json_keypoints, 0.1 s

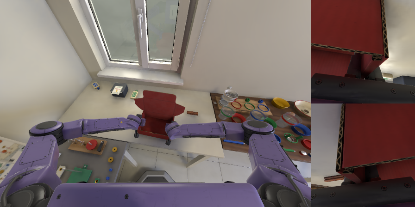R 462 -122 29, 53 -12 -84, 22 98 0, 13. L 511 103 35, 53 -11 -84, 22 98 0, 14. Base. Head 0 52. Camera 124 -1 726, 62 0 -78, 0 -100 0
{"right": {"points": [398.5, -107.7, 129.9, 458.5, -137.9, 29.1, 465.7, -105.3, 29.1]}, "left": {"points": [446.7, 116.9, 135.4, 514.6, 119.9, 35.0, 507.2, 86.4, 34.8]}, "base": [0.0, 0.0, 0.000], "head": [-0.001, 0.900]}

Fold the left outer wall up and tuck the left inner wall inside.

{"right": {"points": [398.8, -106.8, 129.5, 460.1, -132.2, 28.8, 465.2, -108.7, 28.8]}, "left": {"points": [446.8, 116.8, 121.9, 513.5, 118.4, 20.9, 506.7, 87.8, 20.8]}, "head": [0.000, 0.900]}
